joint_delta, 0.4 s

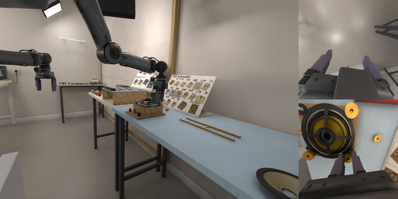R joints 18 13 42 67 61 -88 27, 354 -609 897, 1 1 -100, 75 -66 0, 24. L joints 0 1 -11 99 3 -99 7, 429 180 927, 0 0 -100, 0 -100 0, 94. Torso joints 607. Camera -510 -544 1055, 98 0 -18, 1 -100 4

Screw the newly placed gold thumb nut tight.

R548504528452604543870476 L499500500500500500500500
